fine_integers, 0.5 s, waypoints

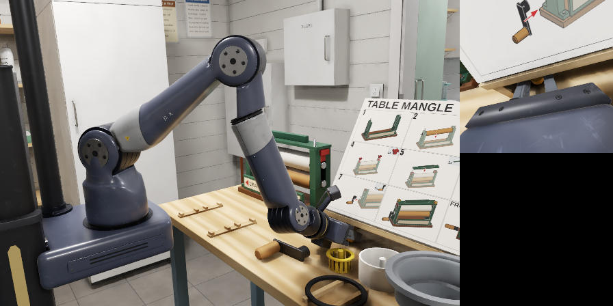R 529 -313 25, 90 -1 -44, 0 -100 0, 27. Base. Camera -180 -878 430, 53 82 -21, 83 -55 -5
52865,-31302,2547,26604,-37,16603,2715,0,0,0

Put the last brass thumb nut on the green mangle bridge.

45301,-30188,8570,26789,517,16719,10,-1,5,0
